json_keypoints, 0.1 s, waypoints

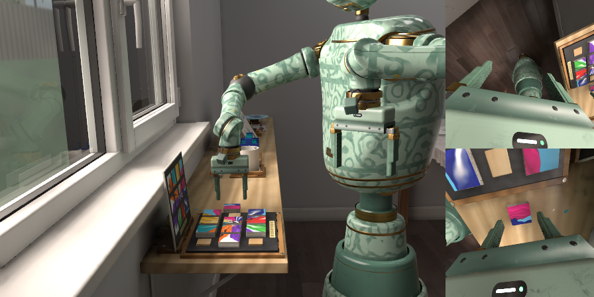R 446 -51 50, 0 1 -100, 97 -22 0, 69. L 259 437 240, 0 0 -100, 57 -82 0, 110. Base. Camera 696 1330 480, -16 -97 -20, -98 17 -4
{"right": {"points": [446.1, -52.1, 169.8, 402.1, -41.4, 50.0, 489.4, -61.4, 49.6]}, "left": {"points": [259.1, 437.0, 359.6, 296.0, 383.2, 239.7, 221.6, 489.8, 239.4]}, "base": [0.0, 0.0, 0.000]}

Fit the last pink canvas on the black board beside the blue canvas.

{"right": {"points": [446.1, -52.6, 167.0, 402.4, -42.0, 47.1, 489.6, -62.1, 47.0]}, "left": {"points": [259.0, 437.0, 359.6, 295.9, 383.2, 239.7, 221.5, 489.9, 239.5]}, "base": [0.0, -0.3, 0.000]}
